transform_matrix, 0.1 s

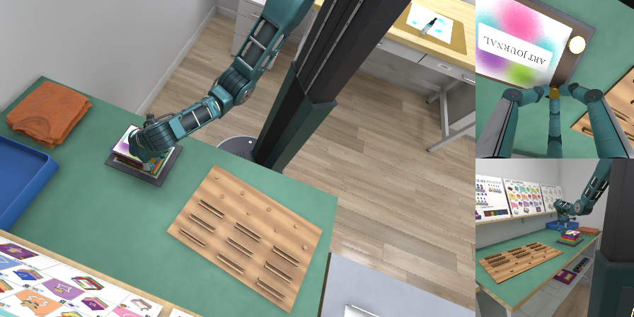R 525 182 98, 0 0 -100, -72 70 0, 15, tips 0 -18 151, 14 8 151, -11 6 150. Base. Camera 450 560 863, -25 -39 -89, -96 25 15
matrix: -0.697 -0.717 0.001 0.525 -0.717 0.697 -0.003 0.182 0.001 -0.003 -1.000 0.098; gripper: 0.015; thumb: 0.000 -0.018 0.151; index: 0.014 0.008 0.151; middle: -0.011 0.006 0.150
base: 0.000 0.000 0.000

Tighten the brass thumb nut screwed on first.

matrix: -0.702 -0.712 0.000 0.525 -0.712 0.702 -0.003 0.180 0.002 -0.002 -1.000 0.098; gripper: 0.011; thumb: 0.001 0.008 0.137; index: -0.015 -0.012 0.128; middle: 0.014 -0.008 0.131
base: 0.000 0.000 -0.001
